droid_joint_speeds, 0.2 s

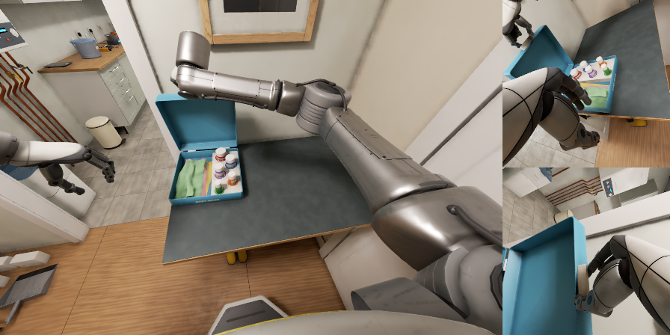R joints 87 26 -65 83 41 -66 19, 806 69 369, 52 -26 -82, 61 78 14, 20, tips 15 25 133, 17 75 135, 7 48 71, -11 46 63. L joints 67 104 -63 133 113 -46 -15, 490 337 284, 0 0 -100, -55 83 0, 48, tips 13 -19 134, 25 -83 135, 7 -83 135, -11 -83 131. Torso joints 784. Base. Head -12 46. Camera 135 -14 633, 68 -14 -72, -20 -98 0

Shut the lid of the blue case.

[-0.17, 0.13, 0.06, 0.49, -0.24, -0.11, 0.30, 0.81, 0.000, 0.000, 0.000, 0.000, 0.000, 0.000, 0.000, 0.000, 0.000, 0.000, 0.000, 0.000, 0.00, 0.00, 0.00, 0.00, 0.00, 0.00, 0.00, 0.54, 0.000, 0.000, 0.000, 0.000, 0.000, 0.000, 0.000, 0.000, 0.000, 0.000, 0.000, 0.000, 0.000, 0.000, 0.000, 0.00, 0.00, 0.00]
